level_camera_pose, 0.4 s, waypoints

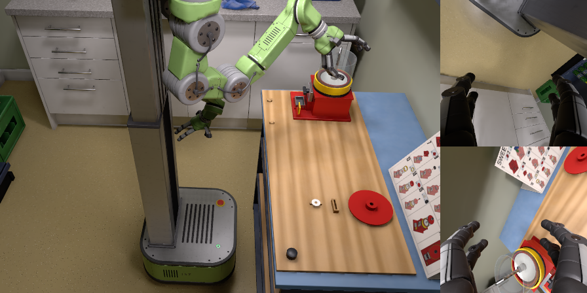R 438 752 1173, 74 66 -12, -64 65 -42, 105, tips 19 -66 147, 18 55 147, -18 57 147, -18 -57 147. L -117 1327 1446, -43 87 26, -82 -25 -51, 126, tips 18 74 147, 18 -74 147, -18 -74 147, -18 74 147. Base. Camera 1939, 1 70 71, 100 -1 0
R610688543574566488436565458105t500500500i500500500m500500500r500500500 L471832612457587526418475449126t500500500i500500500m500500500r500500500 B500500500

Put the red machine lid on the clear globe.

R614698520563578495422562491072t500516500i500481500m500481500r500519500
